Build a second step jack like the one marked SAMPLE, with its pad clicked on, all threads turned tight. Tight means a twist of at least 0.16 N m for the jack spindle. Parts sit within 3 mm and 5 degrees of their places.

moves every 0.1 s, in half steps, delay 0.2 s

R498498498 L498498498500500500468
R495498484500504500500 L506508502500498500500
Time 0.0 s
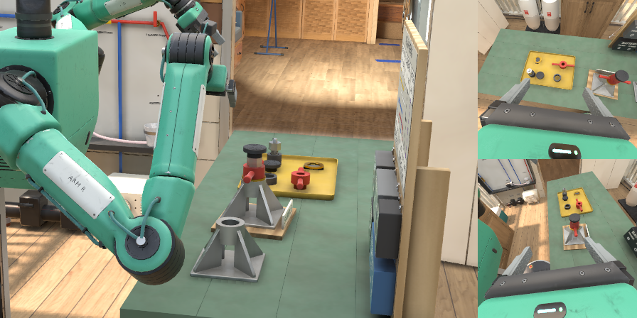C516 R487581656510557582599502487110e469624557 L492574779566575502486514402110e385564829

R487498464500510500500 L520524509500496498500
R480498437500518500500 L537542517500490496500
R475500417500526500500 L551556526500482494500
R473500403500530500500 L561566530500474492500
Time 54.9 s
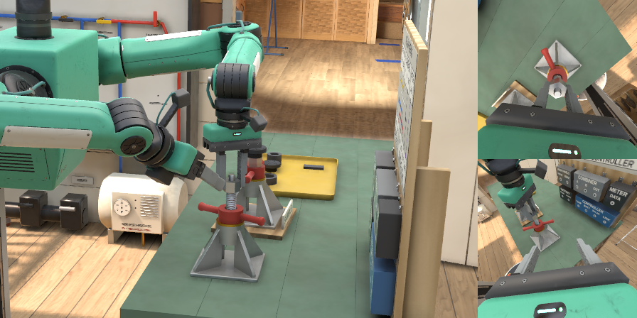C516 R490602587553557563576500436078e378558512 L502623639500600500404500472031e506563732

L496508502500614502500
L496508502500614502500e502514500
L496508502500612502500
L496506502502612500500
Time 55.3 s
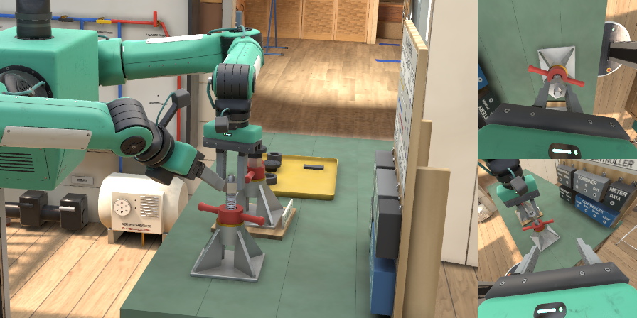C516 R490602587553557563576500436078e378558512 L502623639500600500414500551031e506566732

L496506502502614500500
L496508502502612500500
L496508502500612502500
L496508502500614502500
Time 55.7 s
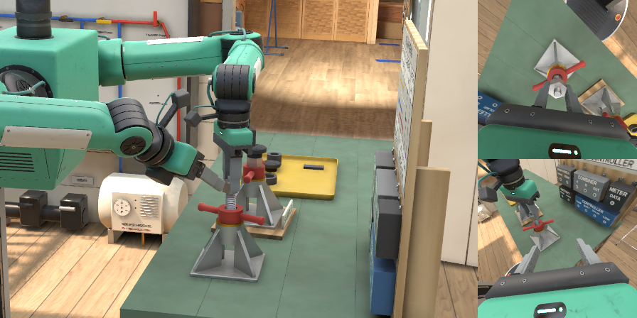C516 R490602587553557563576500436078e378558512 L502623639500600500478500597031e507568732

L496506502500614500500
L496506504502614500500
L496506504502612500500
L498506504500612500500
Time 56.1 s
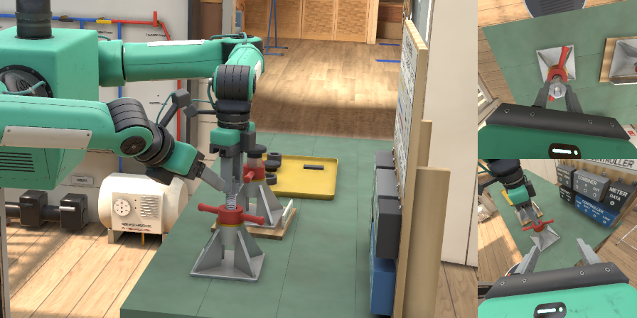C516 R490602587553557563576500436078e378558512 L502624639500600500556500583031e507571732

L498506504500604500519
L498504504500568500500
L498498502
hold
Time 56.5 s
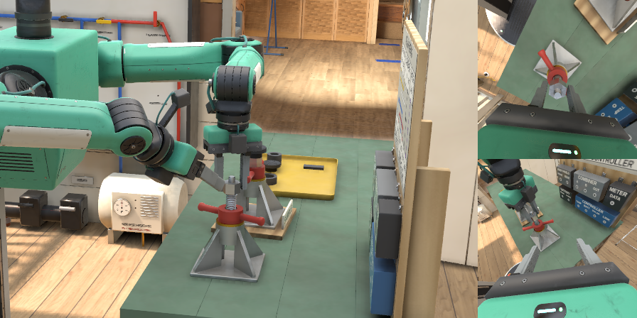C516 R490602587553557563576500436078e378558512 L502624639500600500597500522049e507573732

L498496502500500500500
hold
hold
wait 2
L498498502500456498500
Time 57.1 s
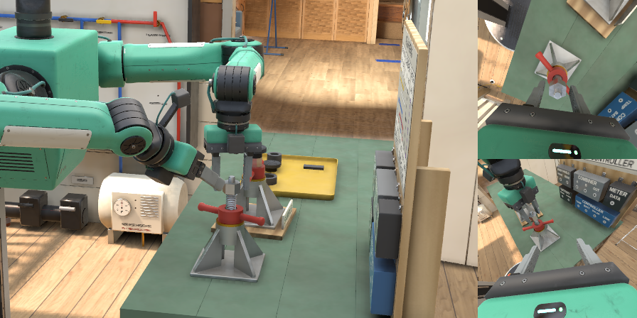C516 R490602587553557563576500436078e378558512 L502624639500600500598500517050e507573732

L496496502500410498500
L496498502500388500500e498486496
L498498502498388500500
L498498502498388498500
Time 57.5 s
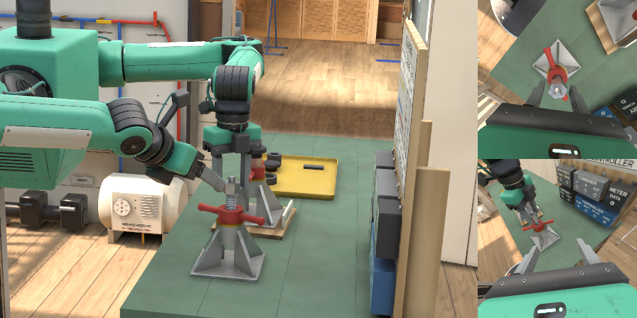C516 R490602587553557563576500436078e378558512 L501624639500600500583500556050e507572732

L498496502500388498500
L496500502500386500500
L498500502498388500500
L498498502498388500500
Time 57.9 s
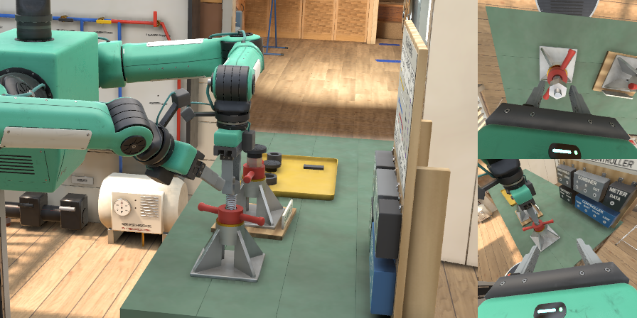C516 R490602587553557563576500436078e378559512 L501624639500600501515499599050e507569732

L498498504498388498500
L498498502500388498500
L498498502500388500500
L498498500498388500500
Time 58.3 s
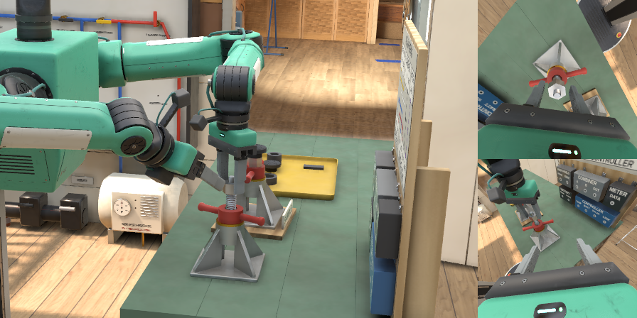C516 R490602587553557563576500436078e378559512 L501624639500600500438500579050e506568732

L498498502498386498500
L498498504500388498500e498480498
L498498504500388500500
L500498500498388498500
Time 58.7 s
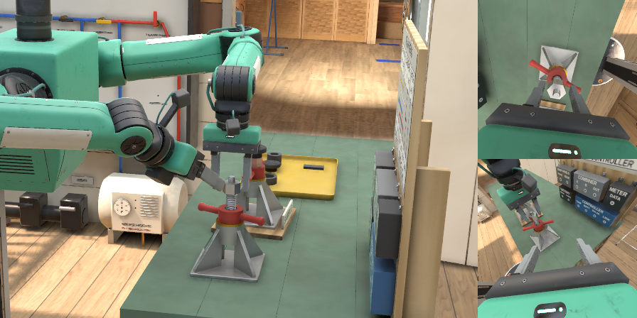C516 R490602587553557563576500436078e378559512 L501624639500600500400500508050e506566732

L500500502498388498500
L498498502500388500500
L498498504500388500500
L498498502498386498500
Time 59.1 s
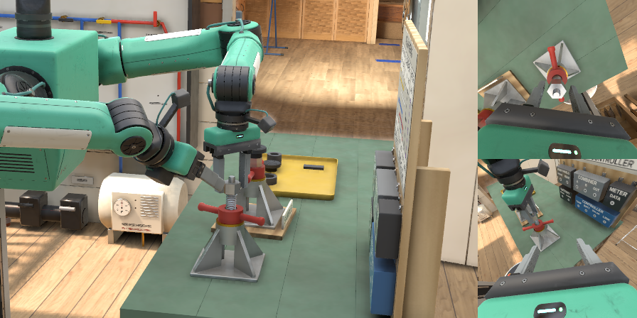C516 R490602587553557563576500436078e378558512 L502624639500600500426500433050e506562732

L498498504498386498500e496478498
L498498504500388500500
L498498502500388500500
L498498502500388500500
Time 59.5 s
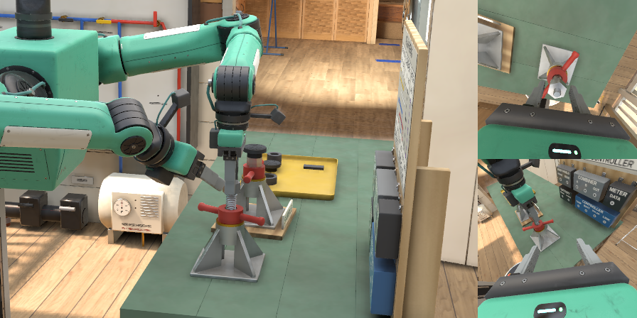C516 R490602587553557563576500436078e378558512 L502624639500600500500500400050e505559732

L498498502498394498468
L498498504500428498500
L498498504500472500500
L498500502500534500500
